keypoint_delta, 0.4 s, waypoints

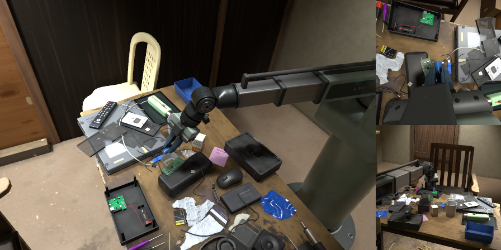R -26 707 651, -47 88 -13, -68 -26 69, 17. Camera 1514, 3 68 73, 100 -5 0

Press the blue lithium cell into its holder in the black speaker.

R446498421528506496526508460
